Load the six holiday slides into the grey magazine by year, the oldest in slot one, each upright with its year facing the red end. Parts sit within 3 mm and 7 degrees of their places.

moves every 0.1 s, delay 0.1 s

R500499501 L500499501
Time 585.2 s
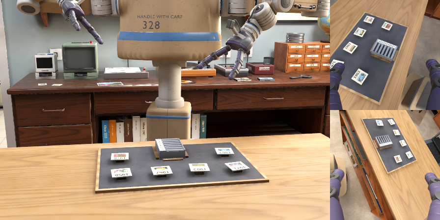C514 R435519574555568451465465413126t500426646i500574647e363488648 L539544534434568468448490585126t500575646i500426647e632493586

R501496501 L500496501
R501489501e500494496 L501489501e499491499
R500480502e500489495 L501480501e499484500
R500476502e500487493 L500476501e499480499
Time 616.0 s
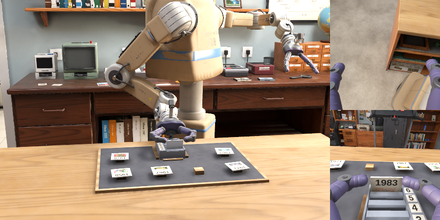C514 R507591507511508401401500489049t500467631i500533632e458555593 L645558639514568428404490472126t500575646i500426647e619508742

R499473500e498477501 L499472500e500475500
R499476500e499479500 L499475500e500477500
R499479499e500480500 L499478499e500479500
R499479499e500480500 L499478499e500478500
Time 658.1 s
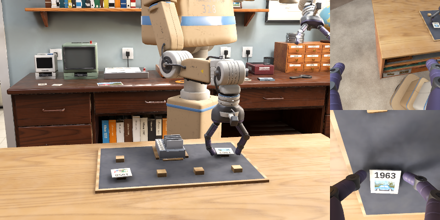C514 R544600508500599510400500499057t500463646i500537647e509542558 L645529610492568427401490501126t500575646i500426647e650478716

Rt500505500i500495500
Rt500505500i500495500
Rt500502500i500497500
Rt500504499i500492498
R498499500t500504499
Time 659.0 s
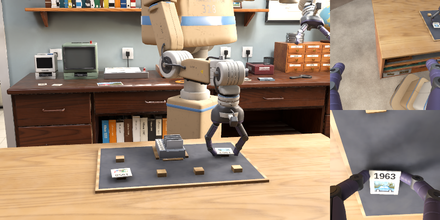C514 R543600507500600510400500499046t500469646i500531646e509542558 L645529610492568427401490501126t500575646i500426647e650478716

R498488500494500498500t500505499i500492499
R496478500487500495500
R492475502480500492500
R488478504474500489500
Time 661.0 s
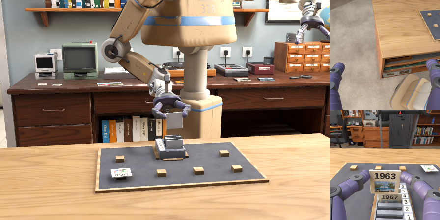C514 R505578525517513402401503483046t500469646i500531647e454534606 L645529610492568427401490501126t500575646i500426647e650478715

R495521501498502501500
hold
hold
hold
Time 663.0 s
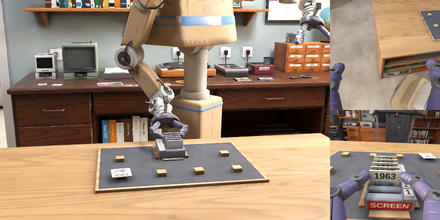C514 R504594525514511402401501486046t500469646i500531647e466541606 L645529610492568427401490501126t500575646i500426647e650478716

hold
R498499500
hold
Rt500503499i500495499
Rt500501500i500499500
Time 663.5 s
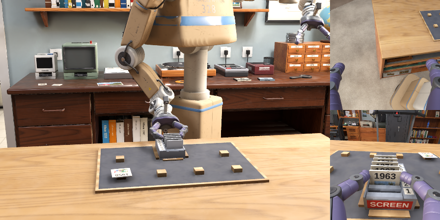C514 R504594525514511402401501486047t500468646i500532647e467541606 L645529610492568427401490501126t500575646i500426647e650478716

Rt500498500i500502500
Rt500496500i500504500
hold
hold
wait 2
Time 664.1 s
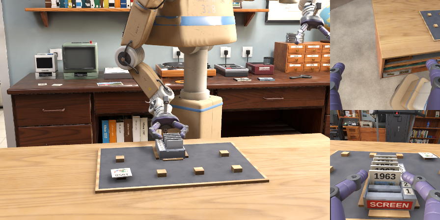C514 R504594525514511402401501486054t500464646i500535647e466541606 L645529610492568427401490501126t500575646i500426647e650478716

R499494498t500494500i500506500
R500480492501502500500
R500471482503505501500
R501475469505509503500
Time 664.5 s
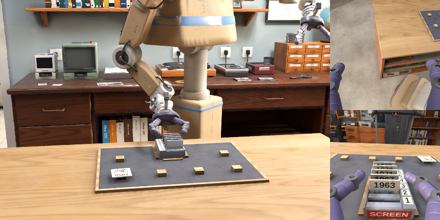C514 R504589523512513401401501488063t500459646i500540647e464540606 L645529610492568427401490502126t500575646i500426647e650478716

R500483455509513504500
R498494445513514506500e519515469
R495501441517514507500e525516461
R492506442521514507500e529515457
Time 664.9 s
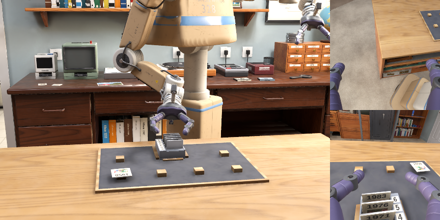C514 R503584503492527404400493506065t500459646i500541647e466543598 L645529610492568427401490501126t500575646i500426647e650478715

R488508448524512506500
R485508452527510505500
R481508457528509504500
R478507462530507503500
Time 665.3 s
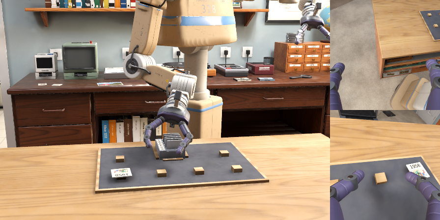C514 R498588481474556421404480518066t500459646i500541647e477547579 L645529610492568427400490501126t500575646i500426647e650478716

R475504466532505501500
R471502472534503499500
R468500479535500497500
R467497486534497494500
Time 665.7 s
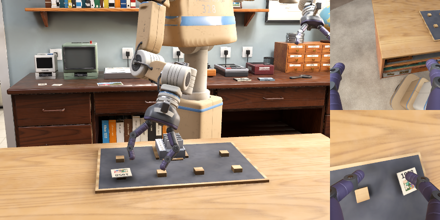C514 R486591468469584456405472512066t500459646i500541647e485543557 L645529609492568427400490501126t500575646i500426647e650478716

R468496493533493490500
R471496500530490487500
R476498505525488486500
R482502507519489486500
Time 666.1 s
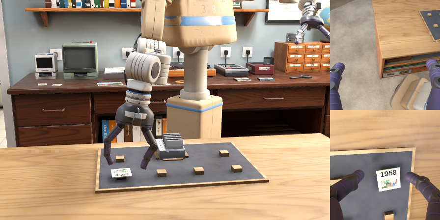C514 R474591467486599496402485491066t500459646i500541647e487532537 L645529609492568427400490501126t500575646i500426647e650478716

R490504506512492489500
R496502504
R499499502501499499500
R500498502
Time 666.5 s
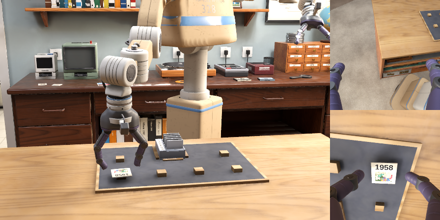C514 R471593469498599511402500480066t500459646i500541647e485522527 L645529609492568427400490501126t500575646i500426647e650478716

hold
R500501502t500501500i500499500
R500507502
R501512502499501500500t500502500i500497500
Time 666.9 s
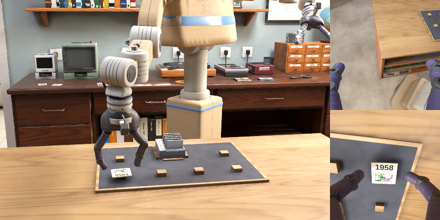C514 R471593469498599511402500480065t500459646i500541647e485522527 L645529609492568427400490501126t500575646i500426647e650478716

R500513502t500506499i500492499
R500510502t500501500i500498500
R500505501t500505500i500493500
R500501501t500500501i500501501
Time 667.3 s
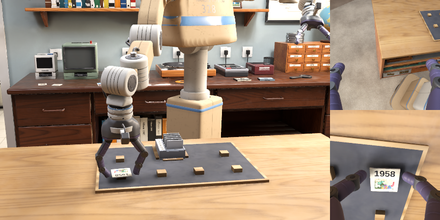C514 R471599469498599510402500480057t500462646i500536646e485520526 L645529609492568427400490501126t500575646i500426647e650478716

Ri500501500
hold
hold
hold
hold
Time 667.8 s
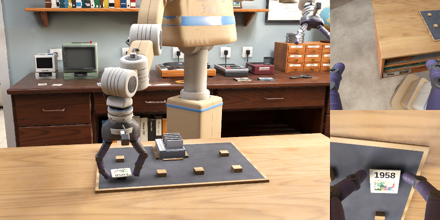C514 R471599469498599510402500481057t500463646i500537647e485520526 L645529609492568427400490501126t500575646i500426647e650478716

hold
R500498503
hold
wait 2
R501499501500499500500
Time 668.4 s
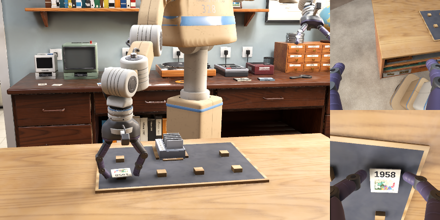C514 R471599469498599510402500481057t500463646i500537647e485521527 L645529609492568427400490501126t500575646i500426647e650478716

R501501501t500505500i500495500
R500500501
Rt500505500i500495500
Rt500505500i500495500
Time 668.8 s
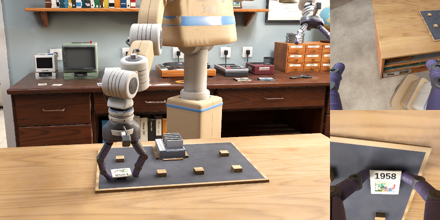C514 R472600469498599510402500480050t500467646i500533647e485520526 L645529609492568427400490501126t500575646i500426647e650478716

Rt500502500i500498500
Rt500505499i500493499
Ri500492498
Rt500506498i500491498
hold
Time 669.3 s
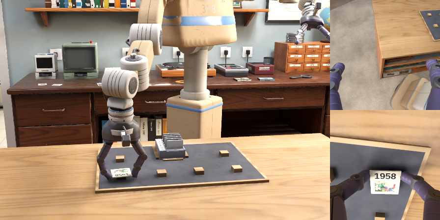C514 R472600469498599510402500480046t500469646i500532647e485520526 L645529609492568427400490501126t500575646i500426647e650478716

hold
R501490502497501502500
R504481502494502504500t500506499
R510480504490503505500
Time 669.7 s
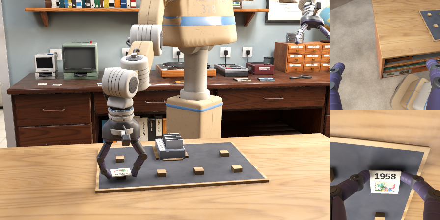C514 R471599469497600509402499480046t500469646i500531646e486522528 L645529609492568427400490501126t500575646i500426647e650478716

R514482506485504506500
R518485509480504507500
R522486511476503508500
R527486515471502509500
